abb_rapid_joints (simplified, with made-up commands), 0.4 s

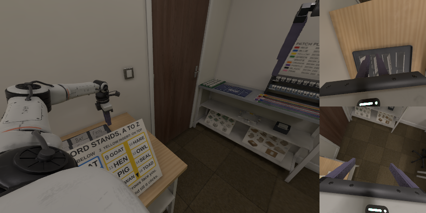R joints 130 -8 -90 37 -76 99 -141, 562 35 521, 40 6 -91, 14 -99 0, 128. L joints 49 95 -65 63 -86 73 -31, 283 762 112, 0 14 -99, 0 -99 -14, 24. Torso joints 392. Base. Camera 129 68 587, 57 65 -50, 75 -66 0
T_ROB_R: MoveAbsJ [129.9,-8.2,-90.2,36.6,-76.1,98.8,-141.0], v10, fine, tool0;
T_ROB_R: g_MoveTo 128.0;
T_ROB_L: MoveAbsJ [49.2,95.4,-65.5,63.0,-86.0,73.0,-31.4], v10, fine, tool0;
T_ROB_L: g_MoveTo 23.7;
Set_torso [392.1];
Set_base [0.0,0.0,0.0];

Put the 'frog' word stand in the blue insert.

T_ROB_R: MoveAbsJ [129.9,-8.2,-90.2,36.7,-76.1,98.8,-141.0], v10, fine, tool0;
T_ROB_L: MoveAbsJ [44.6,97.9,-74.8,55.1,-75.8,61.8,-42.8], v300, fine, tool0;
